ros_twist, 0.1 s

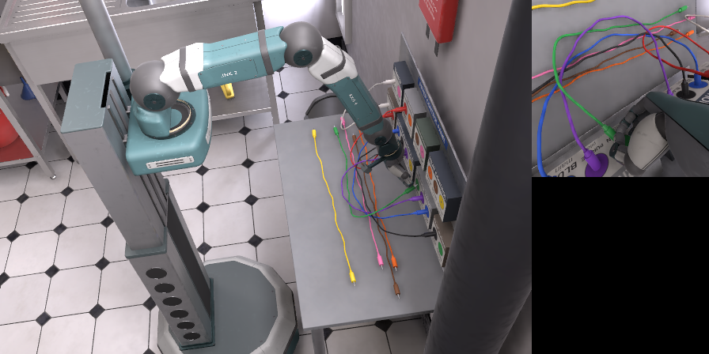R 673 -41 112, 50 -58 -64, 4 76 -65, 0, tips 17 40 107, 19 51 108, 6 44 71. Camera 326 -975 1359, -4 64 -76, 99 -9 -13

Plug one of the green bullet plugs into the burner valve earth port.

twist: {linear: {x: 0.000, y: 0.000, z: 0.000}, angular: {x: 0.00, y: 0.00, z: 0.00}}
gripper: {position: 0.000}
thumb: {thumb_x: -0.001, thumb_y: -0.051, thumb_z: 0.011}
index: {index_x: -0.009, index_y: 0.058, index_z: 0.004}
middle: {middle_x: 0.001, middle_y: 0.001, middle_z: 0.019}
